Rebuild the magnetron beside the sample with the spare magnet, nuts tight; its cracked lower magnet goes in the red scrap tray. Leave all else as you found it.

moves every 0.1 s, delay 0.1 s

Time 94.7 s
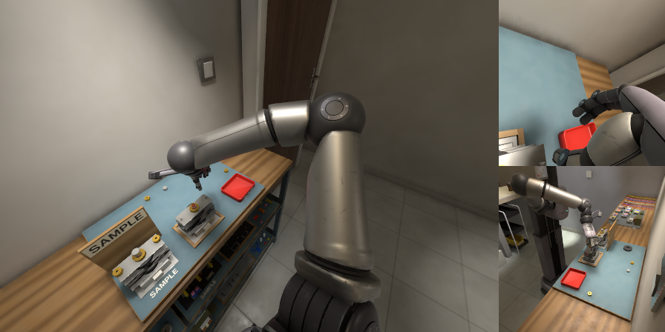C542 R461602346500600500499500600041t513513604i520565605m506566605r492534555e531530316

R491515465500506500500
R495515480499504500500
R498509491
hold
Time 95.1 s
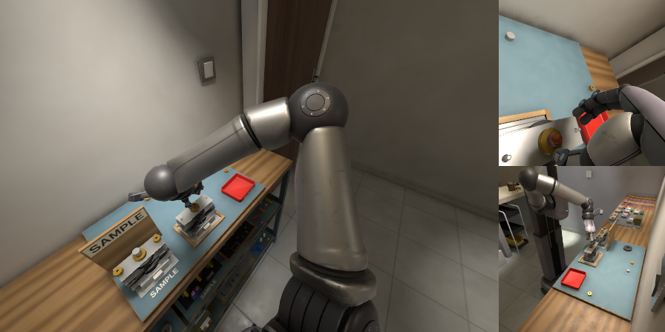C542 R459606335500600500506500600041t513513604i520565605m506566605r492534555e526529315

hold
hold
Ri500501500
Rt500497501i499504501m499495498
Rt500490501i497512501m499482489
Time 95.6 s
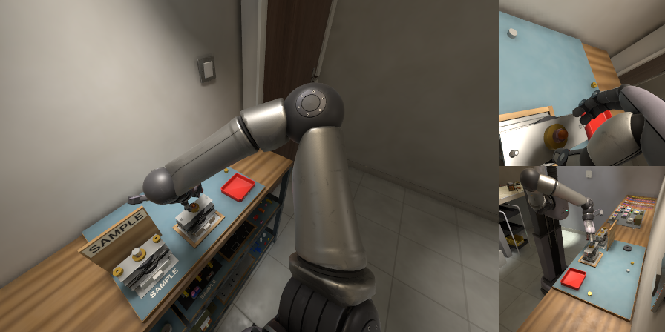C542 R459607334500600499507501600041t513513604i520566605m506566605r492534555e525529315

Rt500482500i495519500m499473473
Rt500480498i495519498m500476466
Ri495512497m501487471
Ri497505498m501498484
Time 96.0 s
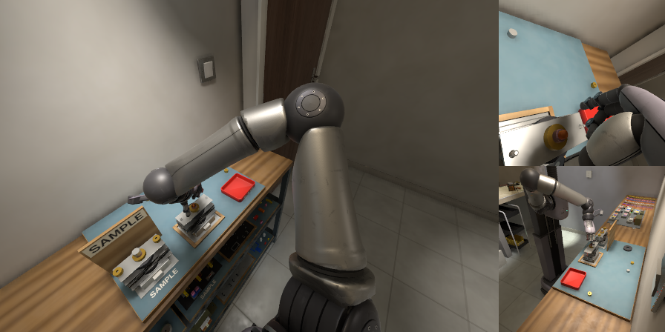C542 R459607334500600499507501600057t512493604i515587605m505537571r492534555e525529315

Rm500498493
Rm500500495
hold
R499500499501500501500t500507501i499494500
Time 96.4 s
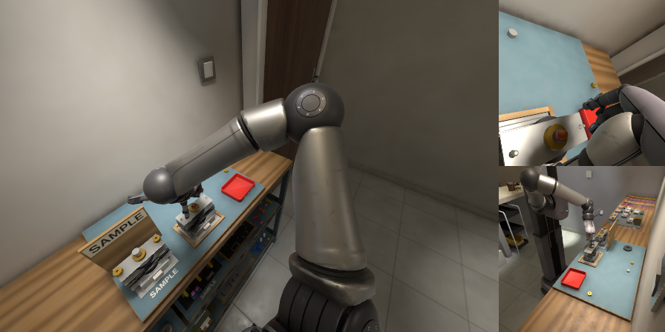C542 R459607334500600499507501600059t512490603i513587605m505536563r492534555e525529315

R500502499501500506500t501512498i500488493
R500503499502500510500t500516491i500488491
R501504499501500509500t500514487i500489486
R500503499t500510489i501491491
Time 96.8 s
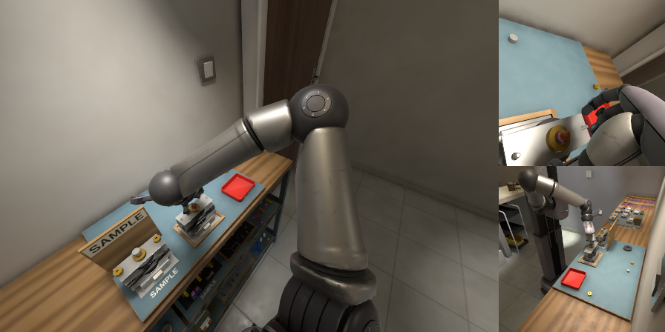C542 R459608334492600501507500600036t513506597i513572596m505537562r492534555e528530316

R499504499t500502499i500499500
R499504498t500506499i501494498m500500499r500500499
R499504499t500502498i500498499m500500501r500500501
R500504499t500501496i500498497m500500501r500500501
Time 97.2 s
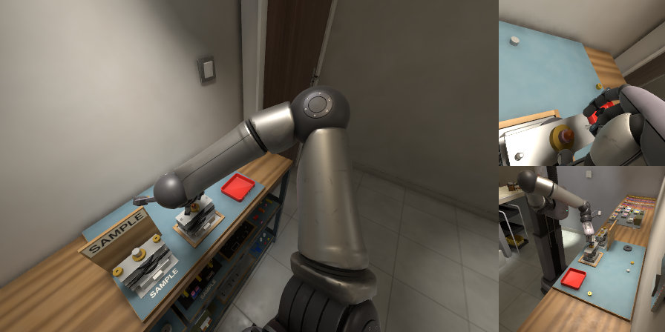C542 R458610334490600501507500600027t513512593i513565592m505537562r492534555e528530316

R500504499t500501498i500500499m500500501r500500501
R500504499
R499504499i500499500
R499504499
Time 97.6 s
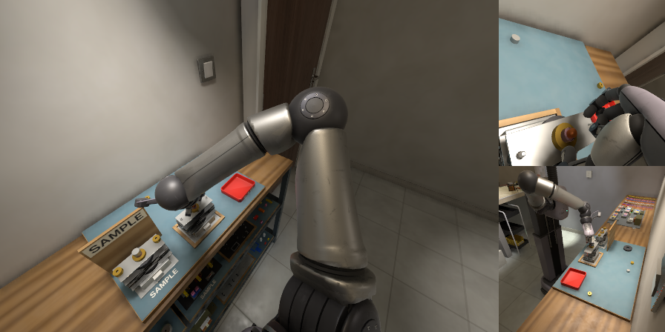C542 R459611334490600501507500600026t513513591i513566591m505537563r492534556e527531317

R499503499
R500504499
R500508499
R500512498
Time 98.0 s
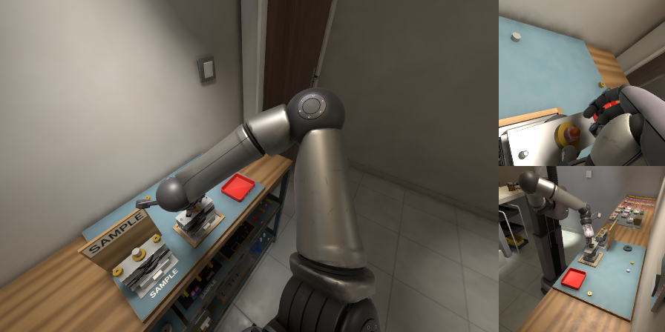C542 R458613335490600501507500600026t513513591i513565591m505537563r492534556e526531317

R499512498
R499510499t501505500i501494500
R499507499t501511500i501488501
R500504499
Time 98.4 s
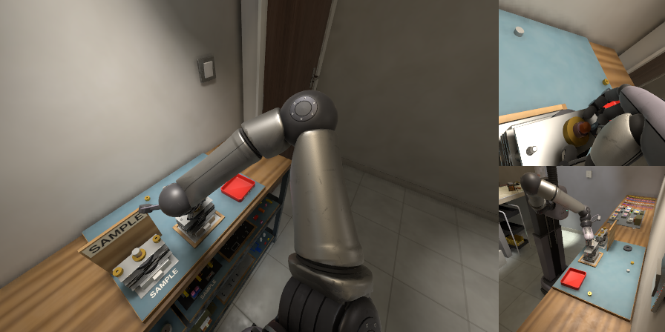C542 R458617334491600501507500600022t513515591i514562591m505537563r492534556e525533318

Rt501508500i501495500
Rt500502499i501496498m500500499r500500499
Rt500505497i502489494m500500497r500500498
Rt501512494i503483490r500500497
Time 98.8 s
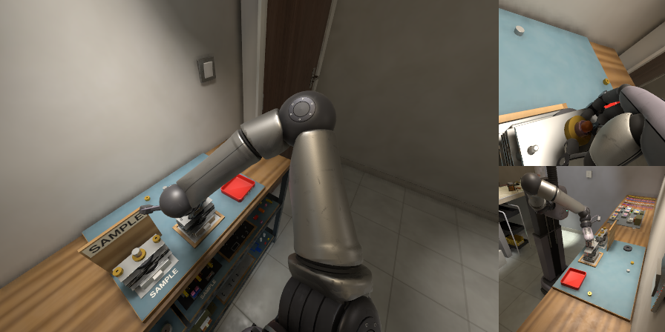C542 R458617334490600501507500600015t514520591i514558592m505537562r492534556e524533318

Rt501513494i503483491m500500497
Rt502517494i504481491m500500497r500500498
Rr500500498
Rm500500497r500500498
Rr500500498
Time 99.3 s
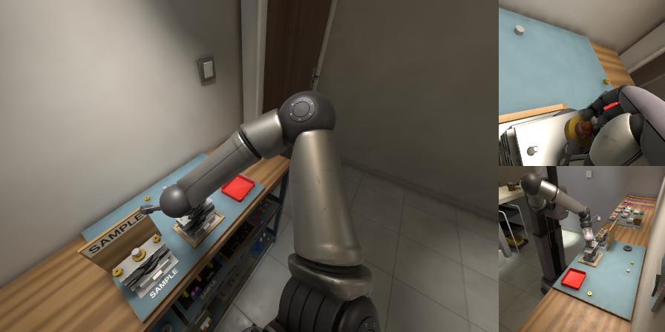C542 R458618334490600501507500600015t513520591i514557592m505537558r492534552e524533318

hold
Rm500500498r500500498
R500500498500496500500
R499499499500482500500
R499498499500467500500t502517493m500500498r500501498
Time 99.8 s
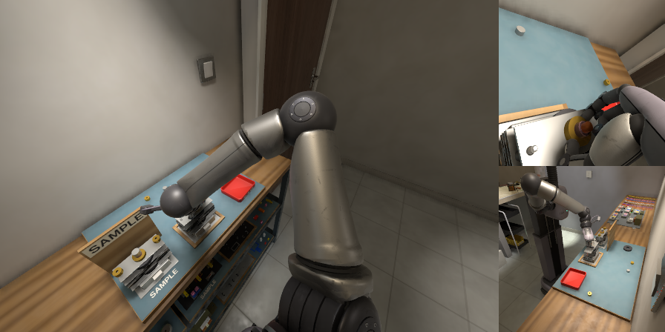C542 R459618335490600500501500600015t514520591i514557592m505537555r492534549e526533318

R499497499500457500500
R499497499500454500500e546515503
R499496499500456500500
R498495498501466500500m500501499r500501499
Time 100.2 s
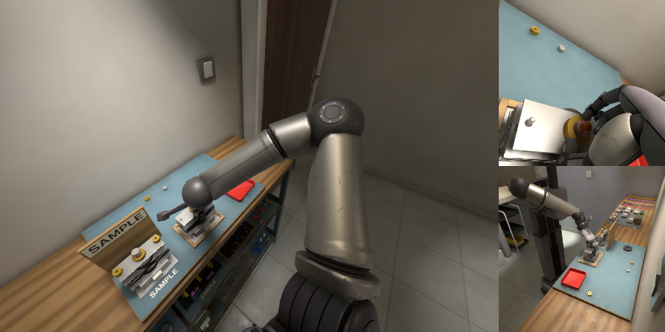C542 R458617334492600495451501587015t515520591i514556592m505537553r492535548e540537319

R499495498501494500500
R499494498501521500500
R500494498500539500500
R499494498501545501500
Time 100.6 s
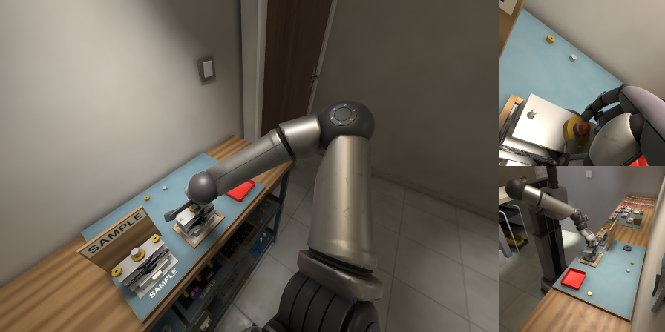C542 R458616334492600495453500589015t514520591i514556593m505538552r492536547e541537319

R500494498501544501500
R500494498501535500500e469492497
R500495498500511500500
R500495499500488500500
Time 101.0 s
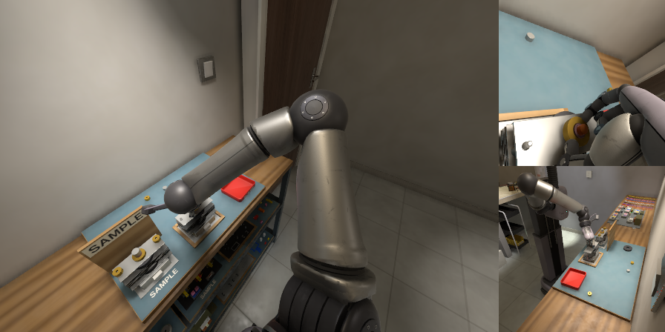C542 R459615334491600500499500600015t513520591i514557593m505538552r492536547e528532318

R500494499500473500500
R500493499500468500500
R499494498501467500500
R499494498500467500500
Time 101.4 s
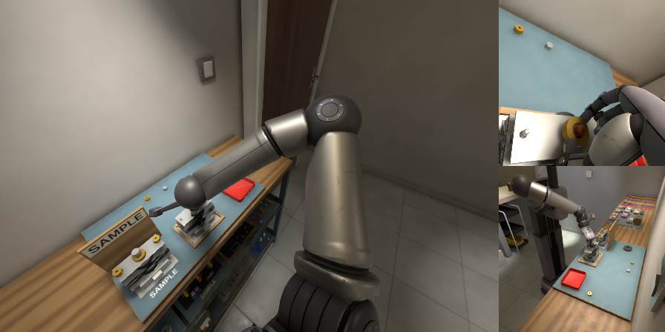C542 R458614334491600497466500594015t515520591i514556593m505538552r492536547e537535318

R499494498500467500500
R499494499500467500500
R500495499500466500500
R500496500500470500500
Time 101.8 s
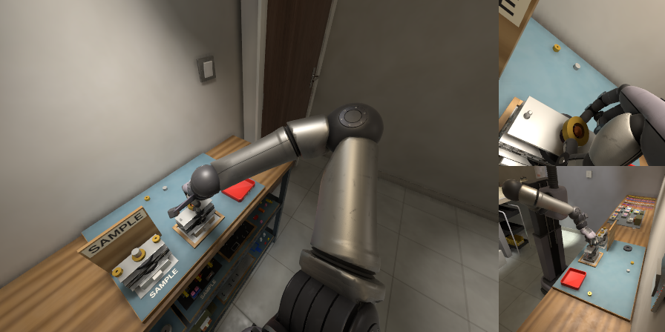C542 R458613334493600493432500573015t515520591i514556593m505538552r492536547e546539319

R500498500500480500500
hold
hold
hold
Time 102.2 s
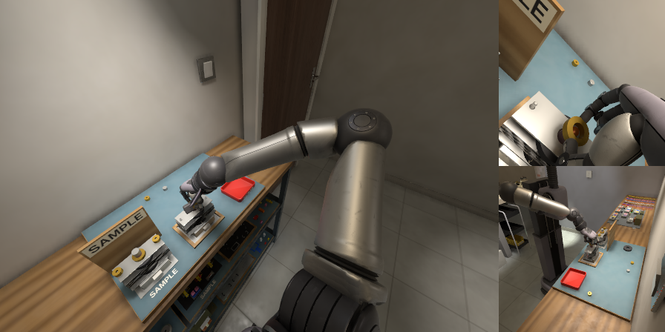C542 R458612335494600492420500560015t515520591i514556593m505538552r492536547e549540318

hold
R500501499505500500500t500512496i502487494
R500503499508500499500t500503499i501497499
R499503499508500499500t500499500i500501500
Rt500497500i500503500
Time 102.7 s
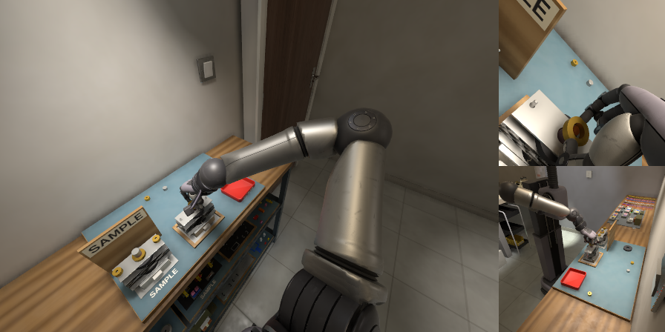C542 R458613335495600497420498560015t515520591i514556593m505538552r492536547e549540318

R499500499t499496500i499503500
Rt499494499i499506499m500500501r500500501
Rt498493499i499508499m500499505r500499504
Rt499497499i499506499m500498506r500498505
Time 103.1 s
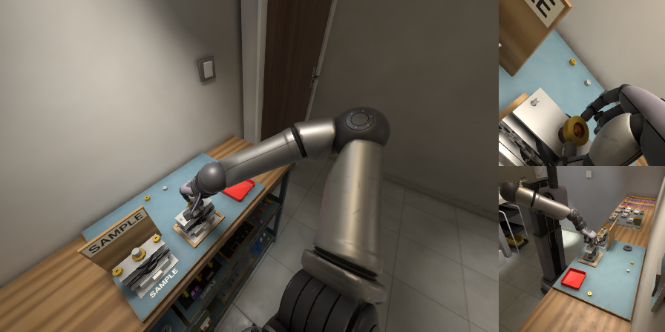C542 R458613335495600500420496560021t514516591i514560593m505538552r492536547e548539319

R499494499i500503499m500499506r500498506
R499488499500500499500m500500505r500499505
R499483498500500497500t500501500m500500504e500493495
R499482496500500495500m500500503
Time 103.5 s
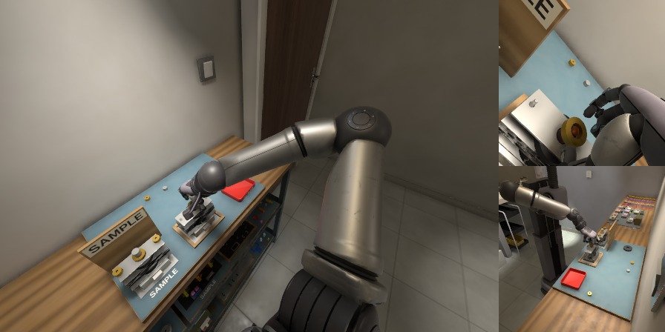C542 R458612335495600500420496560027t513512590i513566591m505536559r492533553e548538318

R499487496
R499493497500500497500
hold
hold
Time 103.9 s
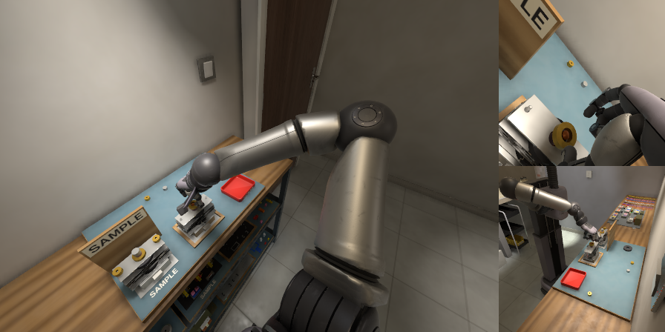C542 R458607334500600500420500560026t513513590i513566591m505536562r492533555e547536317

hold
hold
Rt500499503i500502505m500500504
Rt502493510i501510511m499504519
Rt502485513i503518513m499523537
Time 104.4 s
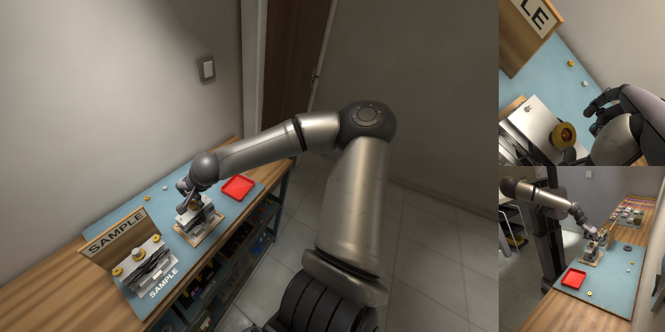C542 R458607334500600500420500560029t513511594i513570597m505536567r492533555e547536316

Rt500479510i505519508m500544538
Ri505510503m501548525r500500501
Rt498491500i504505499m501533507
Rt499496499m501517500
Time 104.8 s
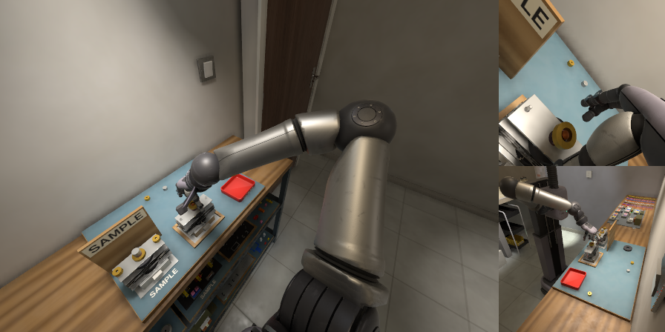C542 R458607334500600500420500560081t513491604i519587605m505583606r492533556e547535316

hold
Ri501501500
R499500500t500508501i500493501m500495500
R499506500t500509501i500490501
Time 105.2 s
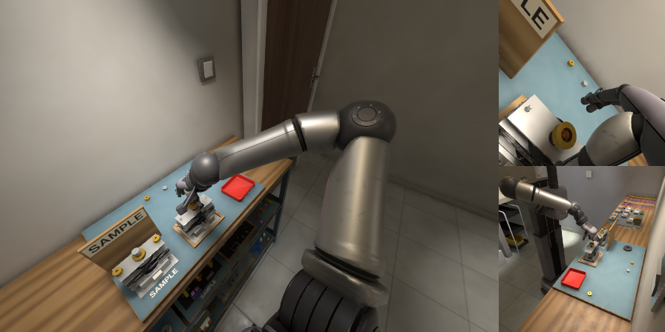C542 R458607334500600500420500560081t513491604i520588604m505588605r492533556e547536316

R500513500500499501500i500492501
R500519499t500504500i500496500m500495500
R500522499t500502500m500498500
R499519499t500509501i500494501m500495501r500500499
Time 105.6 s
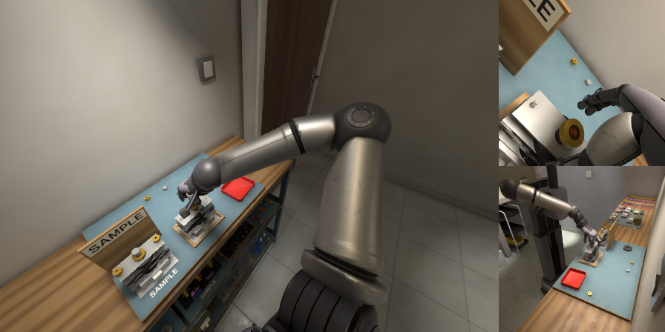C542 R458612334500600500420500559070t513499604i520580605m505582605r492533556e546537317

R499515499t500505500i500495500m500493500
R499509499t500510500i500489500m500488500
R500505499t500503500m500489500
Rt500499500i500496500m500495500r500500501
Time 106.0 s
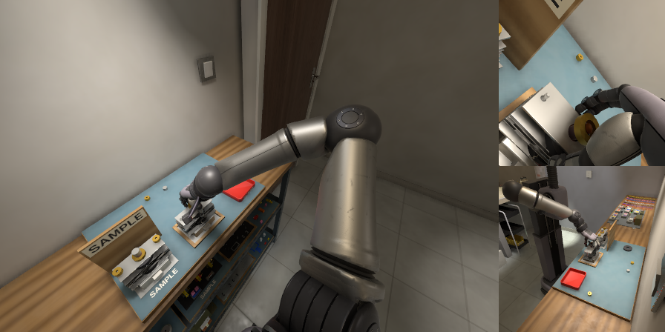C542 R458617334500600500419500559054t513506605i520572605m505573605r492533555e545539319

Rt500502500i500499500m500500499
Rt500511500i500496500m500497500r500500499
Rt501519498i500492499m500493499r500500497
Rt501522497i499490499m500491499
Rt501520497
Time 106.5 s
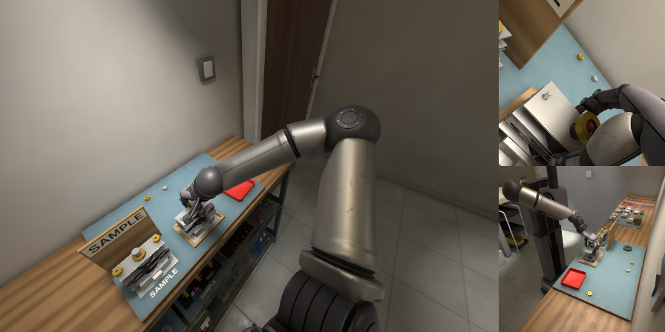C542 R458617334500600500419500559050t513508605i520570605m505570605r492534554e544539320

Rt501521497i499488499m500489498r500500498
Rr500500498
Rr500500498
R499499499
R499496499r500500498
R499492499
R499488499
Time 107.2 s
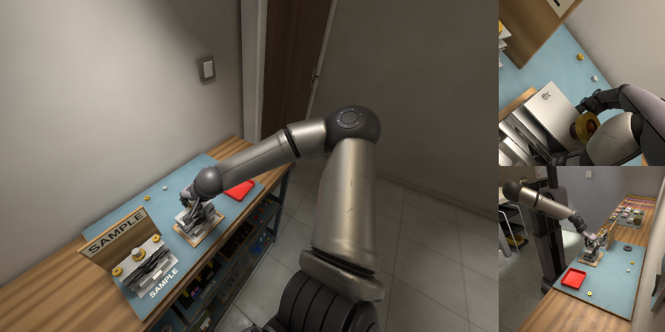C542 R458617334500600500419500559049t513508605i520570605m505570605r492533550e545539319

R500486499t502521497r500501498
R500487499
R500487499
hold
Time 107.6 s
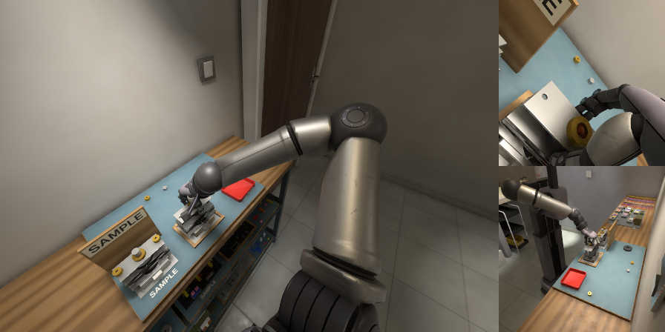C542 R458613334500600500419500559050t513508605i520570605m505570605r492534548e546537318

Rr500501499
hold
R499498499
hold
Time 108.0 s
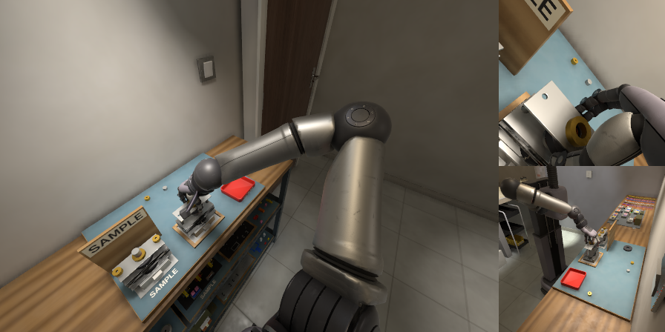C542 R458611334500600500419500559050t513508605i520570605m505570605r492535547e546537317

R499497499
R500490499
R499481499500501500500
R494475501500508500500
R487474503500516500500
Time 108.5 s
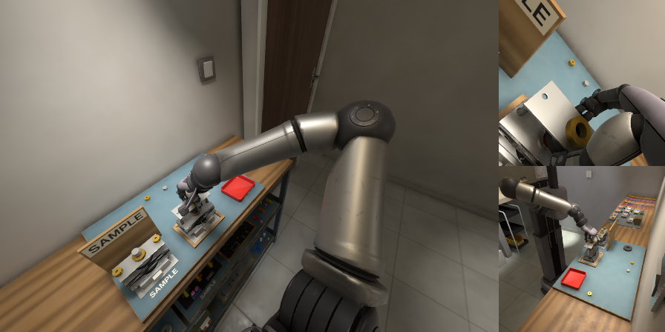C542 R458606335499600500421500561050t513508605i520570605m505570605r492535547e546535316

R481479505500523499500
R477486506500527499500
R476492507501529500500
R476496508501530501500
